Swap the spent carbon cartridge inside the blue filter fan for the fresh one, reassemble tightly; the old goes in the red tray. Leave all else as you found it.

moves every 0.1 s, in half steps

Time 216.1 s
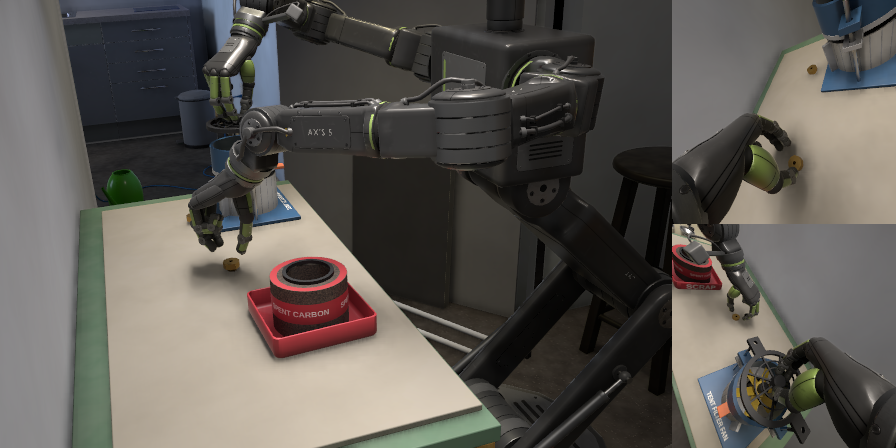C522 R449578563501600496438498422014t515531624i524561625m506559625r490543556l478542551e485549655 L450615497500600499589499454034t515478624i524429625m506428625r490460566l479461559e534558444

L503498499i500499500
hold
R504498500
hold
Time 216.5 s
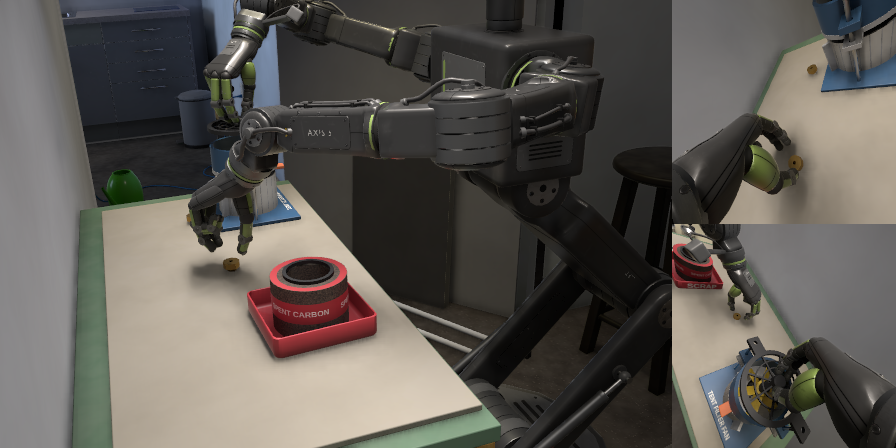C522 R449578564501600496438498422014t515531624i524561625m506559625r490543556l478542551e485549655 L450615497500600499589499453036t515479624i524428625m506428625r490460566l479461560e534558444

hold
hold
R501500498499500502500 L505512496502500501500
R501504498 L508526491t500495500i500505500m500505500
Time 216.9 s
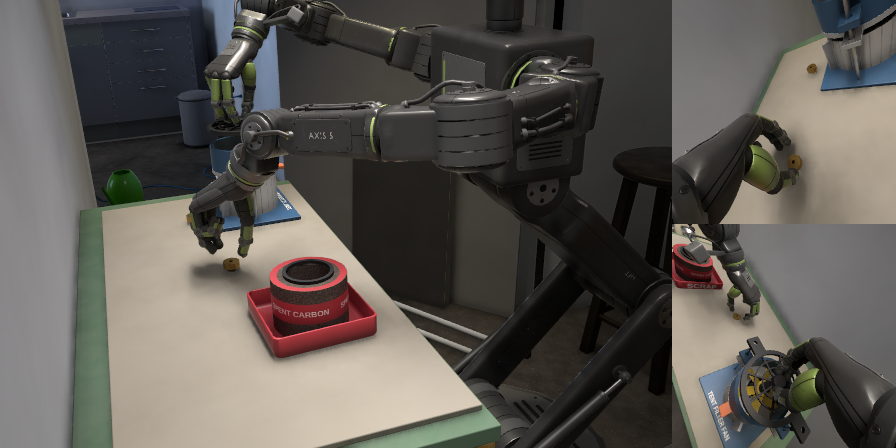C522 R449579563500600496438497422014t515531624i524561625m506559625r490543556l478542551e485549655 L451617497500600499589500454035t515478624i524428625m506428625r490460566l479461560e534558443

R503508499499500502500 L507532492503500499500
R503510499499500502500 L504526498i500505500m500505500
R503512499 L502514501t500496500i500505500m500505500
R503512499 Li500505500m500505500
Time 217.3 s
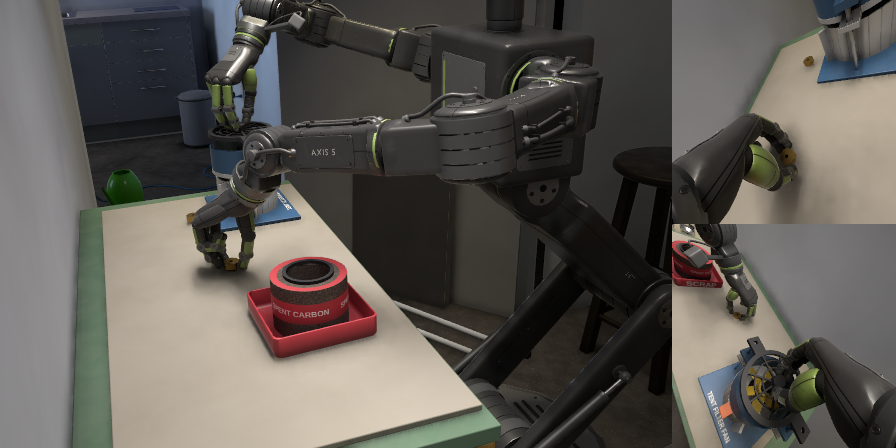C522 R449581563500600496438496422014t515531624i524561625m506559625r490543556l478542551e485550656 L451622496500600500589500453023t515473624i524435625m506435625r490460566l479461560e535562443

Lt500496500i500505500m500505500
Lt499500500i500501500m500501500
R502498501 Lt500492498i499503499m500503499r500500499l500500499
L503496499t501483495i499506498m500506497r500500497l500500497
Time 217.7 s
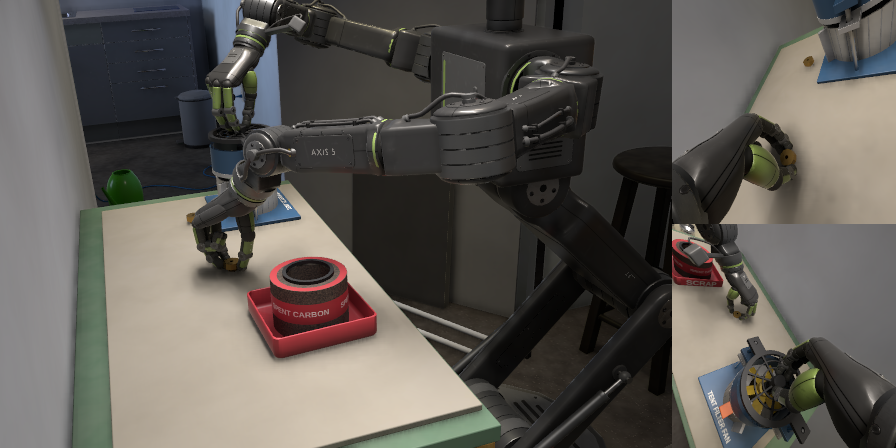C522 R449582563500600496438496422014t515531624i524561625m506559625r490543556l478542551e485551656 L451622496500600500589500454020t515472624i524437625m506437626r490460566l479461559e534562443

L503484499t503478493i498509497m500509496l501500497
L502472501m500510496r500500497
L502462501i498511497m499511496r500500497l501499497
L502462501t502480494r500500497e502478501
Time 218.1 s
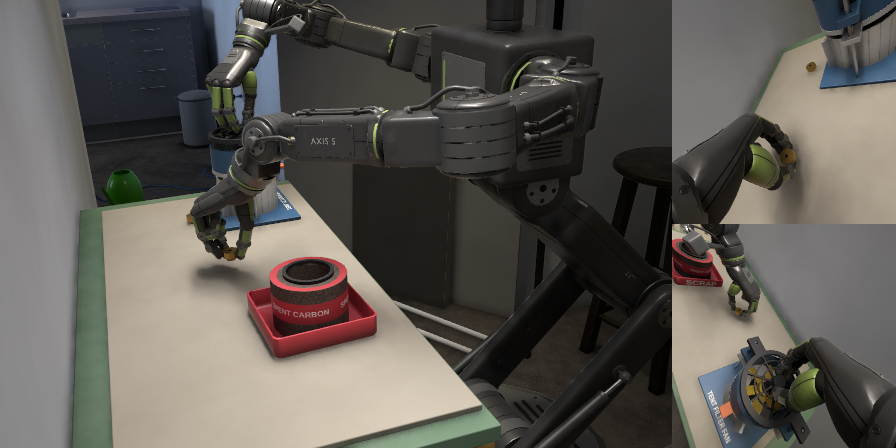C522 R449582563500600496438496422014t515531624i524561625m506559625r490543556l478542551e485551656 L451616496500600500589500454018t515470624i523437625m506438625r490460562l479460555e535560443

L503474499r500500497l500500498
Lr500500497l500500498
hold
R503498499 Lr500499498l500499498
R503500499
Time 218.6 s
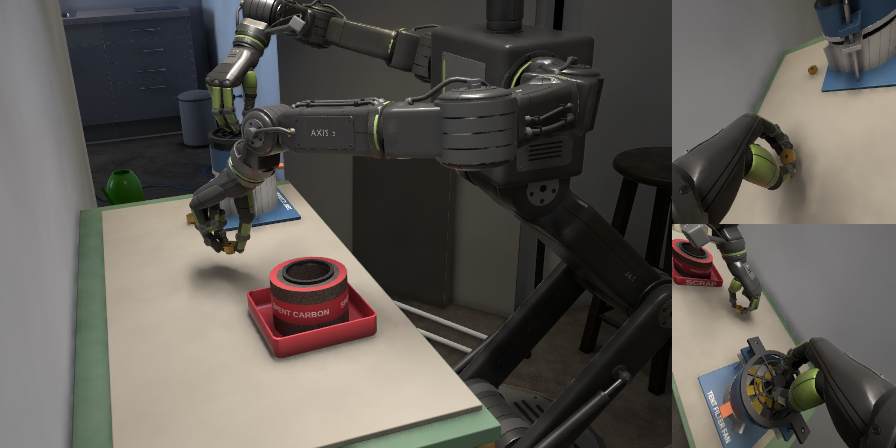C522 R449582563500600496438496422014t515531624i524561625m506559625r490543556l478542551e485551656 L451614496500600500589500453018t515470624i523438626m505438625r490460558l479460552e535558443

R503508499
R503516499 Lr499499499l500499499
R502516501
R502510501
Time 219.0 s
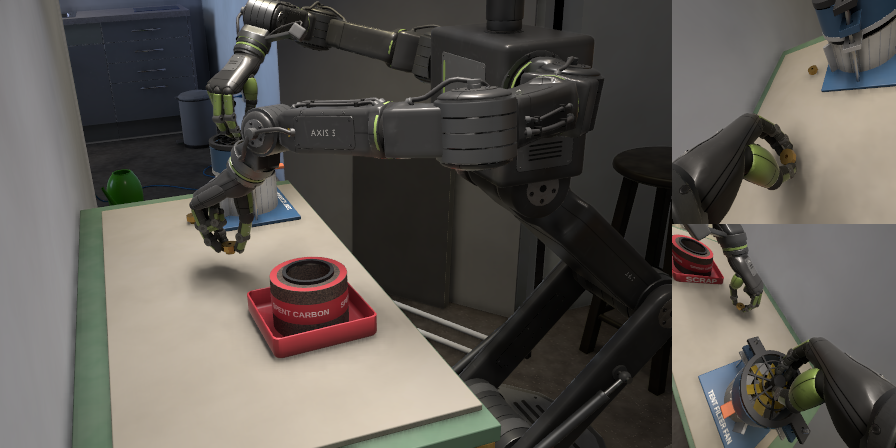C522 R449585563500600496438496422014t515531624i524561625m506559625r490543556l478542551e485552656 L451614496500600500589500454018t515470624i523438626m505438625r490459557l478458551e535558443

R503504499 Lr500499499
R503500499
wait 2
Rt500510497i499494498m500495498
Rt500501500i500500501m500499500
Rt500498500i500502500m500502500
Rt500496500i500504500m500504500
Rt500492500i500510499m500511500r500499502l500499501
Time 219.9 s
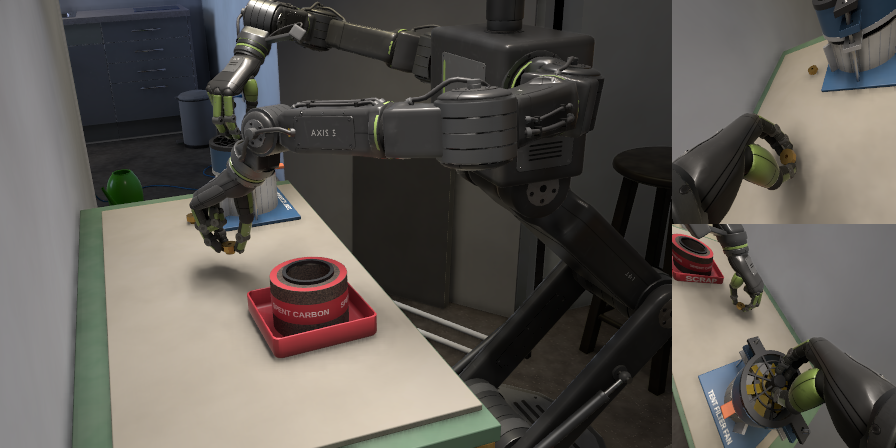C522 R449586563500600496438496422019t515528624i524563626m505562625r490543556l478542551e485552657 L451614496500600500589500454018t515470624i523438626m505438625r490458556l478458551e535558443

Rt500492500m500511500r500498506l501497503
Rt500492500i500505500m501507500r500499504l500499504
Rm501502500r500497504l500499503
Rt500496500r500498504l500501504
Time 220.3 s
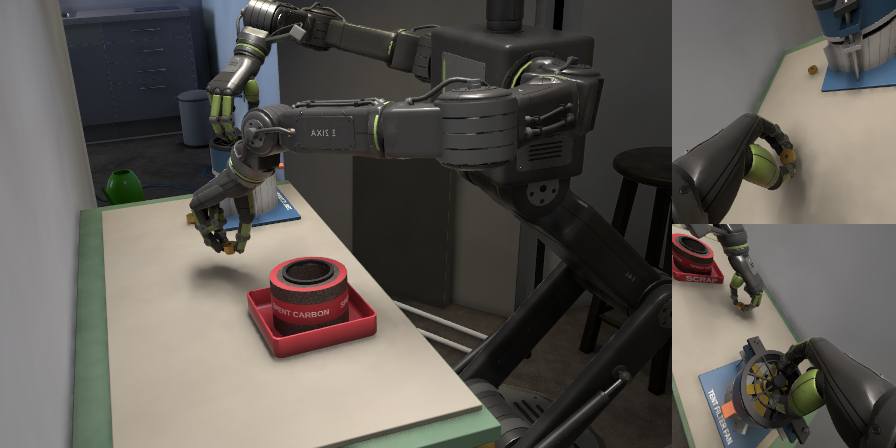C522 R449586563500600496438496422037t515520624i524571625m506572626r490541561l478540555e485552657 L451614496500600500589500454018t515470624i523438626m505438625r490458556l478458551e535558443

Rt500498500m500499500
R502490501
R502476501t500500501r500500502l500500501
R503462499499498502500t500502501i500501500m500501500
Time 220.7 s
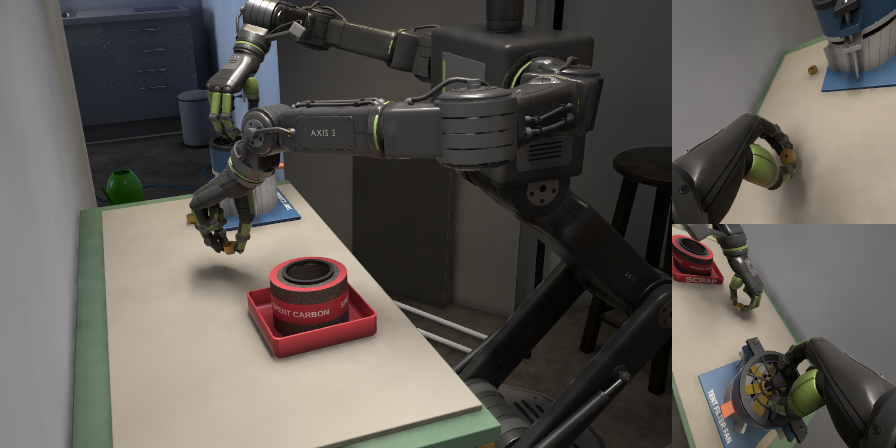C522 R449584563500600496438496422038t515518624i524571625m506571625r490539564l478540558e485552656 L451614496500600500589500454018t515470624i523438626m505438625r490458556l478458551e535558443

R501452498499494502500t500503500r500501502l501499502
R491454492500488500500e493482484 Lt501480494i499511496r500499499
R473470482502484501500e486484473
R452490472502480501500
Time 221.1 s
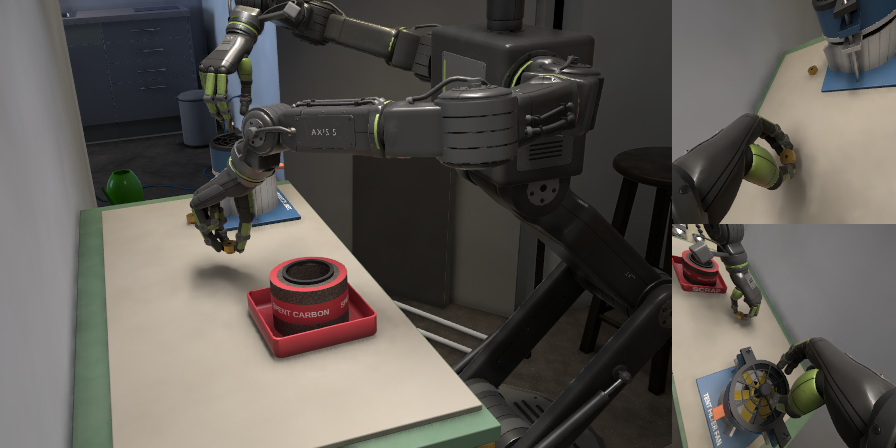C522 R446576562499600496444496417036t515521624i524572626m506572626r490540566l479539560e484548653 L451614496500600500589500454017t514471624i524438625m505438625r490457556l478458551e535557443

R433506460503474499500
R428514457502472501500
R437522461502474501500
R450536470500474500500
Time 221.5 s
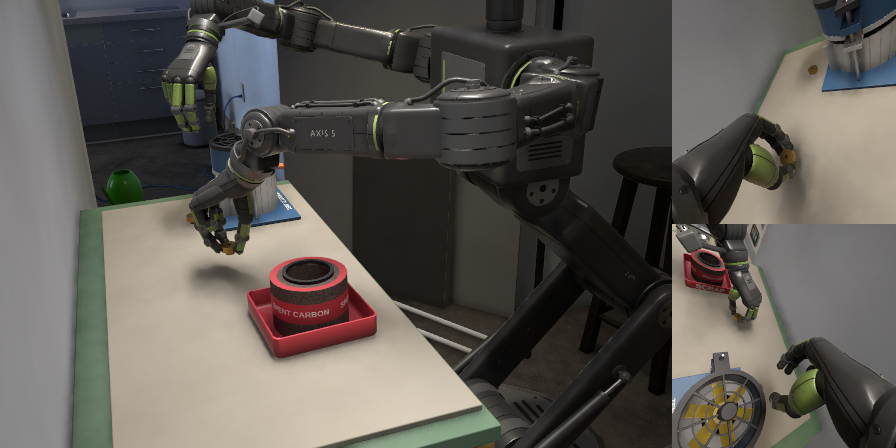C522 R431579553500600498461498408036t515521624i524572626m506572626r490540566l479539560e476551639 L451614496500600500589500454017t514471624i525439625m505438625r490457556l478458551e535557443

R464562479499470502500
R476584486501468503500e484544468
R488594493501468503500e490546478 Lt503479493
R495594497501468503500
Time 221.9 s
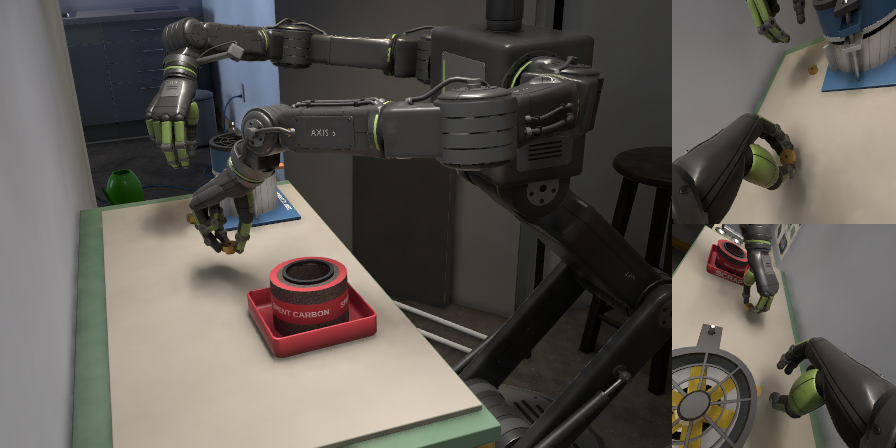C522 R425595549500600498483499401036t515521624i524572626m506572626r490540566l479539560e473560632 L451614496500600500589500454017t514471624i525439625m505438625r490457556l478458551e535558443

R501592498501470503500
R503576499501474503500
R503554502501482503500
R503530502500488500500
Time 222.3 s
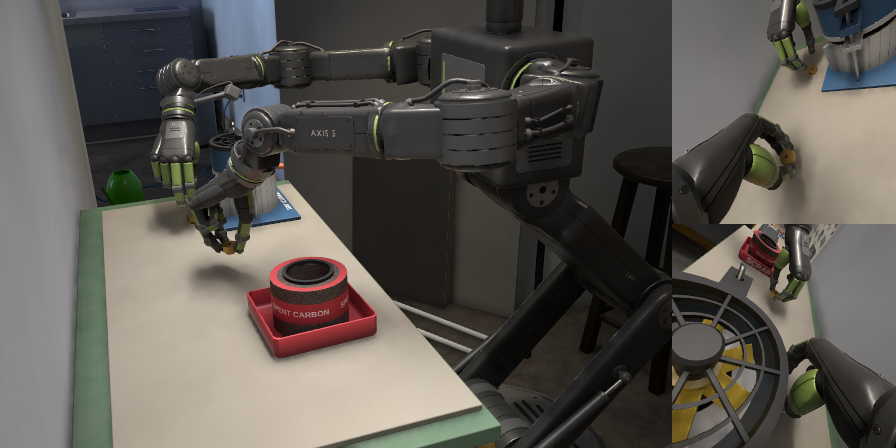C522 R425612549499600499502499400036t515521624i524572626m506572626r490540566l479539560e472569629 L451614496500600500589500454017t514470624i525439625m505438625r490457556l478458551e535558443

R502512501 Lt504479493i497510496
hold
hold
hold
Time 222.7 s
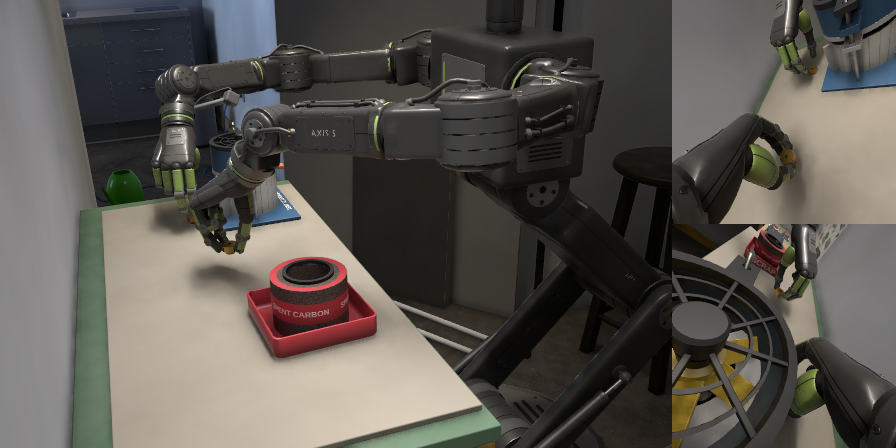C522 R425614549500600499504499400036t515521624i524572626m506572626r490540566l479539560e472571628 L451614496500600500589500454018t515470624i523438625m505438625r490457556l478458551e535558443

hold
hold
R501496503
hold
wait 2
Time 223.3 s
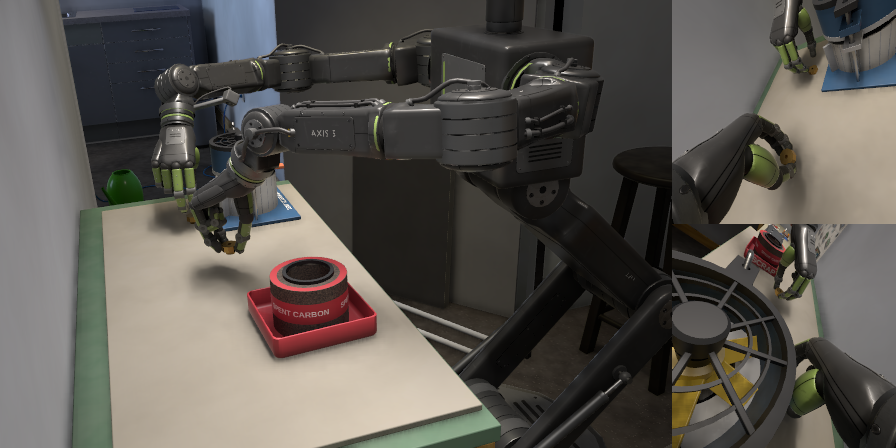C522 R424614550500600499504499400036t515521624i524572626m506572626r490540566l479539560e472570628 L451614496500600500589500454018t515470624i523438625m505438625r490457556l478458551e535558443

R504514500502502501500
R504528500t500505500i500494500m500495500
R503530502
R502524501t500505500i500494500m500494500e499506495
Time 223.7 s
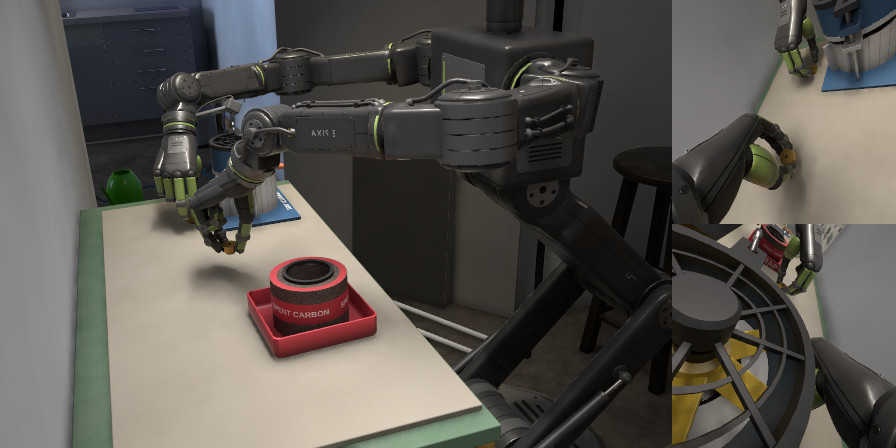C522 R425619550499600500503500400028t515525624i524568626m506568626r490540566l479539560e472573629 L451614496500600500589500454018t515470624i523438625m505438625r490457556l478458551e535558443

R502512501500500500500t500504500i500494500m500494500
R503502499t500504500i500494500m500494500
Rt500504500i499499500m500494500
Rt500501499i499498499m500499499
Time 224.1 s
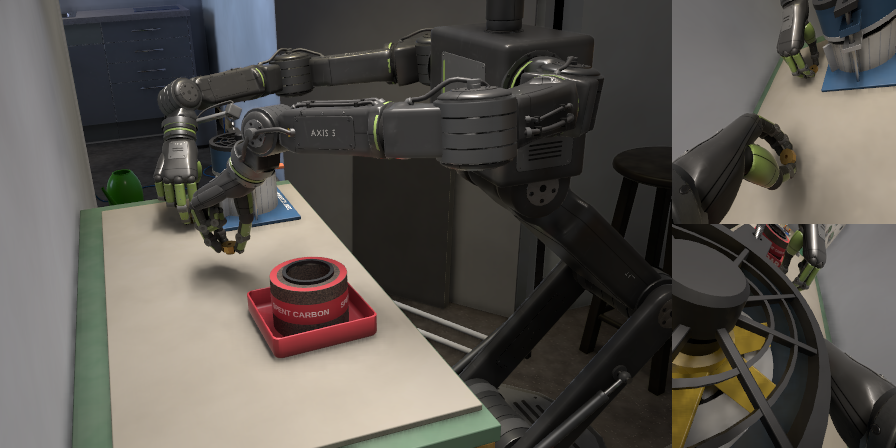C522 R425621549499600500503500400021t515527625i524563626m506562626r490540566l479539560e472573628 L451614496500600500589500454018t515470624i523438625m505438625r490457556l478458551e535557443

Rt501509498i499494498m500497498r500500498l500500499
R502496501t502517495i499490497m499493496r500500497l500500497
R502484501t502523493i498488497m499490496r500500497
R502472501r500500497l501500497
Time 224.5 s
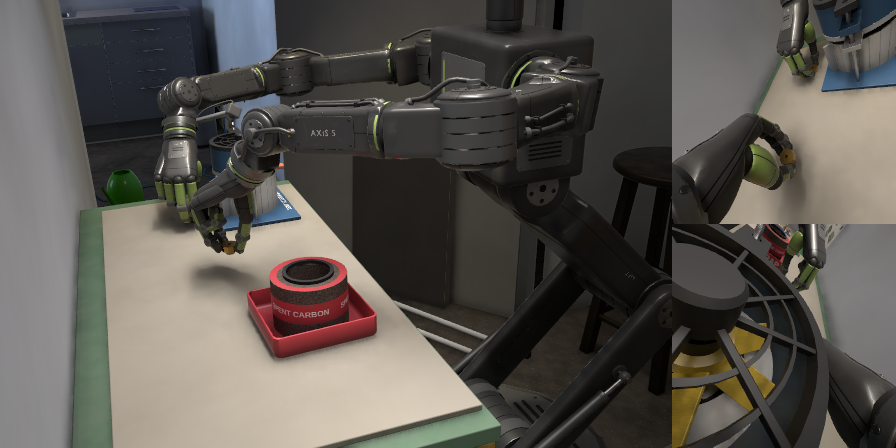C522 R425620550500600500503500400018t515529624i524562626m506561625r490540564l479540557e472572628 L451614496500600500589500454018t515470624i523438625m505438625r490457556l478458551e535557443

R503462499i498488496r500500497
R503462499r500500497l500500498
R502474501t502521493r500500497l500500498
hold
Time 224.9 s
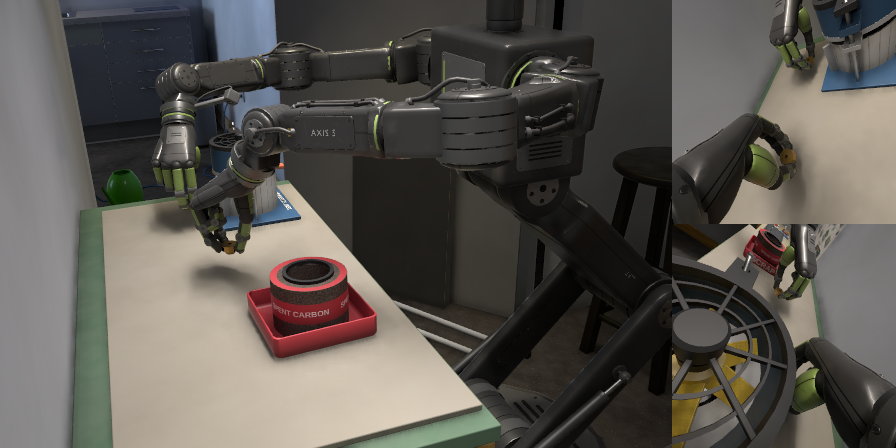C522 R425613550499600500503500400018t514529624i524562626m506561625r491540560l479540554e472569629 L451614496500600500589500453018t515470624i523438625m505438625r490457556l478458551e535557443

Rr500501497l500501498
hold
R503494499 L502494501
R503476499500504500500r499501499l500501498 L502480508
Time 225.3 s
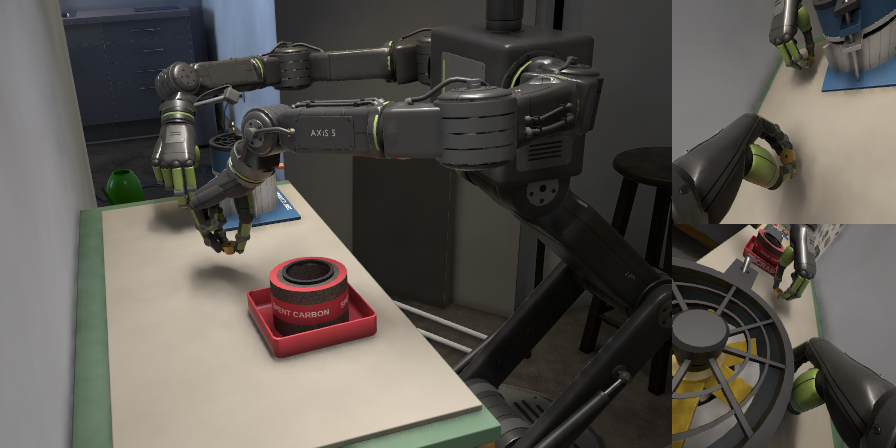C522 R425613550500600500503500400018t515529624i524562626m506561625r491541557l479541552e472569628 L451614496500600500589500454018t515470624i523438625m505438625r490457556l478458551e535557443

R502454501500510500500 L504464516
R503426502500516500500 L507446535
R505406503500520500500r500502499e504448509 L508434553500498500500
R507394509502524501500 L510428566
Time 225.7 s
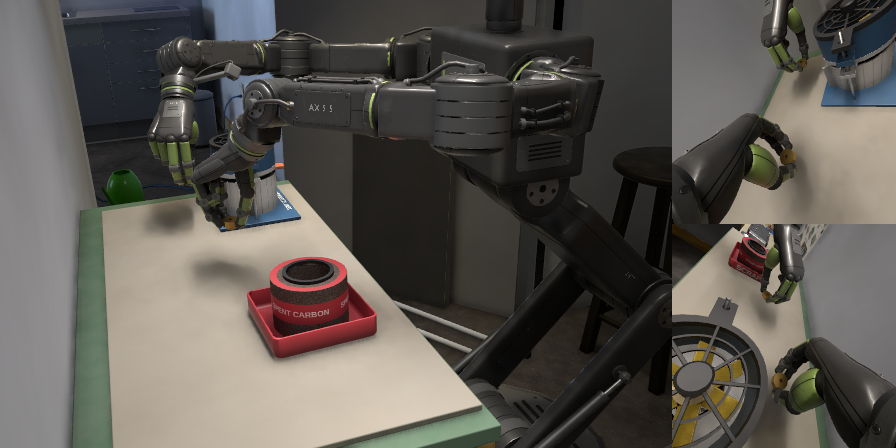C522 R425599549500600500493500400018t515529624i524562626m506561625r490542556l478542551e472562630 L452604503500600501589500454018t515470624i523438625m505438625r490457556l478458551e533552445

R510394515502524501500 L511428572500498500500e474456531
R518406529500522500500 L509430575502498501500e475452534
R526424546500522500500 L511434576502498501500
R537452566500522500500 L513438577t502480493m501510495
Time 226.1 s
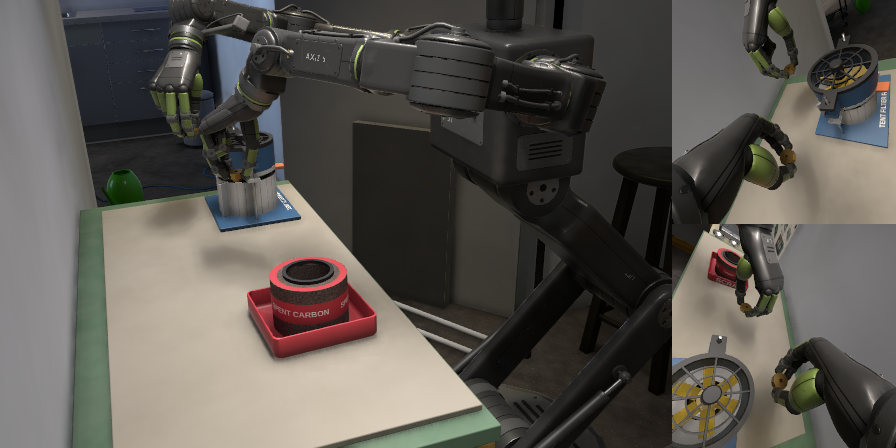C522 R428579556499600501475500403018t515529624i524562626m506561625r490543556l478542551e475551637 L453589518500600501590501456018t515470624i523438625m505438625r490457556l478458551e528543452

R547470581500522500500 L511436579502498501500
R552482589500524500500 L510444581
R552488589500524500500 L511454579500498500500
R544498575500520500500 L510476566500498500500e479472548
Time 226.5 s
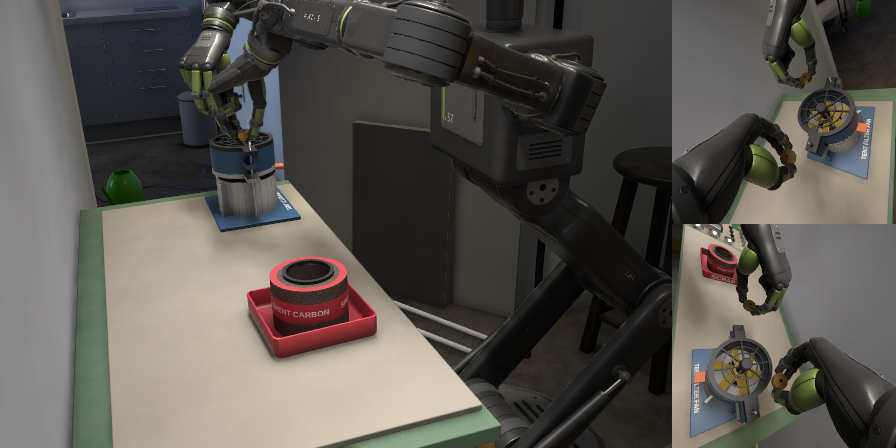C522 R439575574499600500459500409018t515529624i524562626m506561625r490543556l478542551e485551657 L455578536499600501590501457018t515471624i523438625m507438625r490457556l478458551e523535462

R535508558500516500500 L507496551502498501500
R521520531503510499500 L504516528
R509524508503508499500 L505524512
R504518498 L503518502
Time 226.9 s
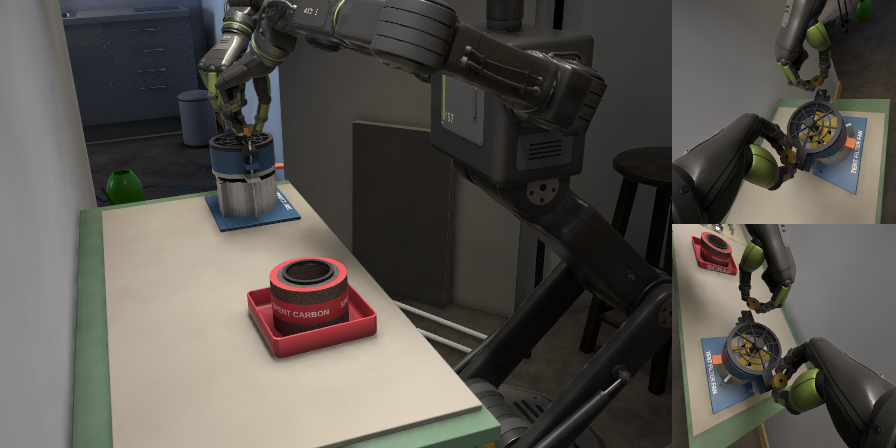C522 R443579583499600501450500413018t515529624i524562626m506561625r490543556l478542551e491554665 L456580544499600502591502458018t515471624i523438625m507438625r490457556l478458551e520534467

L503506499
hold
hold
hold
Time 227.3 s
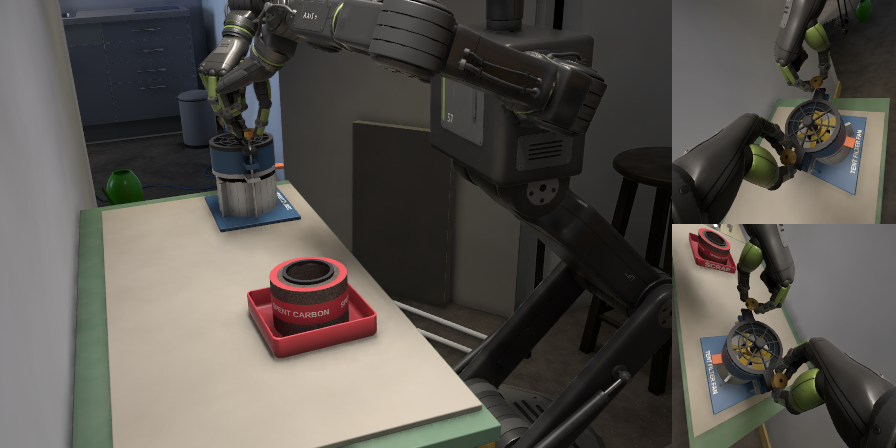C522 R443580583499600501450500414018t515529624i524562626m506561625r490543556l478542551e492554665 L456581544499600502591502458018t515471624i523438625m507438625r490457556l478458551e520534467

hold
R502498497 L503498495
R503498495
hold
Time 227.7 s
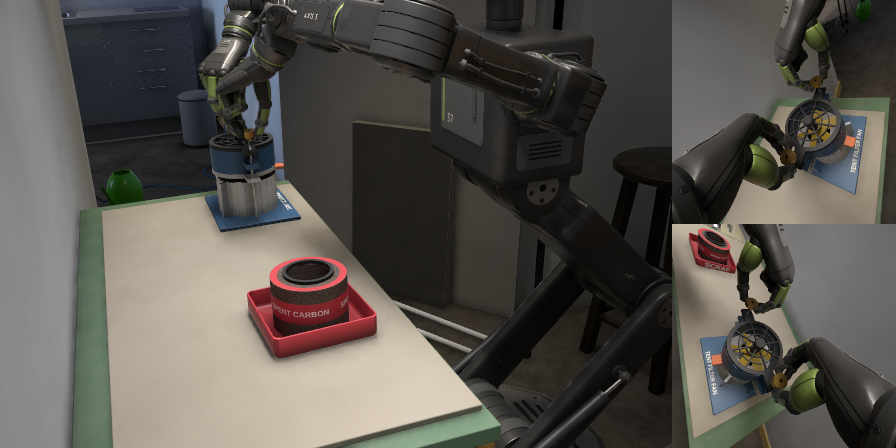C522 R443580582499600501450500413018t515529624i524562626m506561625r490543556l478542551e491554665 L456581543499600502591502458018t515471624i523438625m507438625r490457556l478458551e520535467

hold
hold
R500498500497500498500 L501500498498498499500
R497500501496500495500 L500504500494498499500
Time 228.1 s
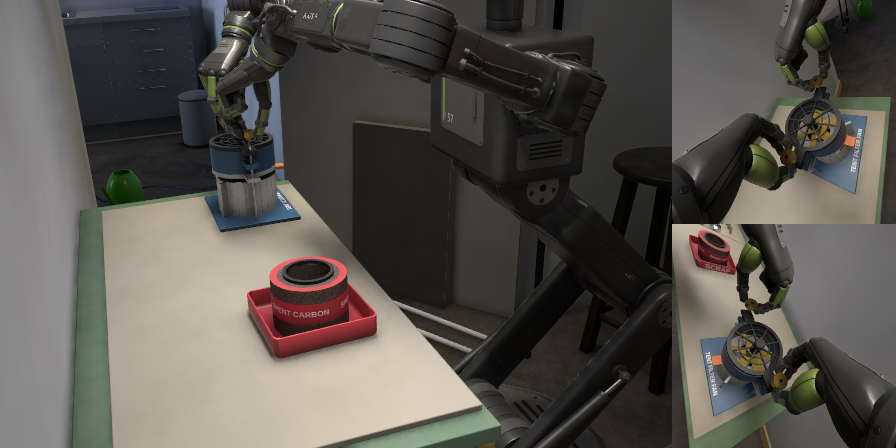C522 R443580582500600499450500413018t515529624i524562626m506561625r490543556l478542551e492555665 L456582543499600501591501458018t515471624i523438625m507438625r490457556l478458551e520534467

R497504501494500494500 L500508500
R498504499494500494500 L500510500
R501506498 L503508499
R502508497 L504502498
